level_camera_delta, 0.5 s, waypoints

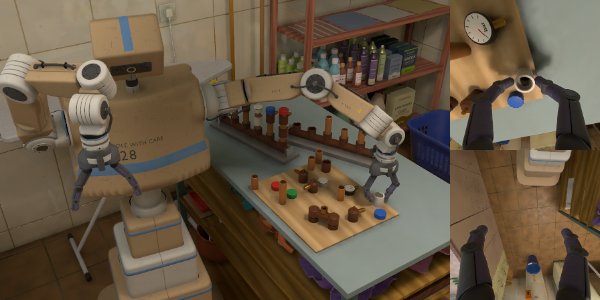R -305 710 932, 0 100 0, 94 0 35, 126, tips 0 -74 146, 0 74 147. L 460 987 1261, 0 100 0, 97 0 23, 34, tips 0 24 146, 0 -27 146. Base. Camera 1826, -2 53 85, 100 4 0

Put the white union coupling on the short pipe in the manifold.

R500500500500500500500 L500500501500500500478t500481493i500526490 B500500500
